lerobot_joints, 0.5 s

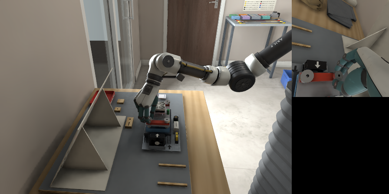R joints 33 16 76 41 -85 -45, 574 -273 952, 0 0 -100, 71 71 0, 16, tips 16 31 124, 24 62 124, 6 62 124, -10 42 56, -22 42 51. Torso joints 454. Base. Camera 703 396 1466, -15 -84 -52, -98 19 -2
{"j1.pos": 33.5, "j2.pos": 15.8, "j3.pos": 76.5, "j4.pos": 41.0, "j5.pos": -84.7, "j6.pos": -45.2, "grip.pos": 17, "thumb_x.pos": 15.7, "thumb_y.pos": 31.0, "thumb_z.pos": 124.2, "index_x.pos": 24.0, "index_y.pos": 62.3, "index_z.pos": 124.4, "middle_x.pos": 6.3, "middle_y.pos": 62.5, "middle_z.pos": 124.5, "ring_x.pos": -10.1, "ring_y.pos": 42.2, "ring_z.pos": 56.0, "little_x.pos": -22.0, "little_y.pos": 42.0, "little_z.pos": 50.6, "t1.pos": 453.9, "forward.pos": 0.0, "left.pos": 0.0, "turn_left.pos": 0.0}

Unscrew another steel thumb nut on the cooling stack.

{"j1.pos": 25.5, "j2.pos": 5.0, "j3.pos": 86.4, "j4.pos": 2.0, "j5.pos": -75.2, "j6.pos": 4.6, "grip.pos": 21, "thumb_x.pos": 15.8, "thumb_y.pos": 30.2, "thumb_z.pos": 124.1, "index_x.pos": 23.5, "index_y.pos": 64.0, "index_z.pos": 124.5, "middle_x.pos": 6.3, "middle_y.pos": 63.7, "middle_z.pos": 124.6, "ring_x.pos": -10.1, "ring_y.pos": 41.6, "ring_z.pos": 56.0, "little_x.pos": -21.6, "little_y.pos": 42.0, "little_z.pos": 50.5, "t1.pos": 453.9, "forward.pos": 0.1, "left.pos": 0.0, "turn_left.pos": 0.0}
